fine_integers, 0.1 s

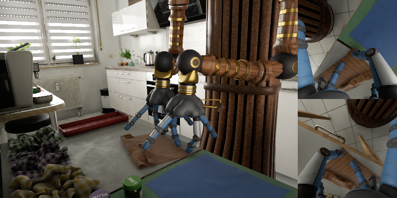R 408 -127 786, 10 -4 -99, 45 89 1, 35, tips 0 -29 179, 145 0 158, 0 26 179, -145 0 158. L 475 32 785, 10 -4 -99, 32 95 -1, 38, tips 0 30 179, 145 0 158, 0 -27 178, -145 0 158. Base. Camera 1019 409 1100, -70 -68 -22, -69 72 -5
40816,-12732,78614,7028,29558,-225,3545,0,-2856,17940,14505,7,15815,-8,2649,17891,-14534,-13,15805,47512,3198,78544,4952,29971,-356,3819,0,3031,17898,14523,8,15792,-7,-2748,17832,-14505,17,15809,0,0,0

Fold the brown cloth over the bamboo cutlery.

40936,-12751,78969,8015,29592,-220,3811,0,-2932,17883,14588,8,15730,-8,2825,17923,-14611,-14,15735,47565,3059,79022,4200,30357,-295,3812,0,2986,17875,14598,9,15711,-7,-2850,17849,-14561,18,15753,1,0,0
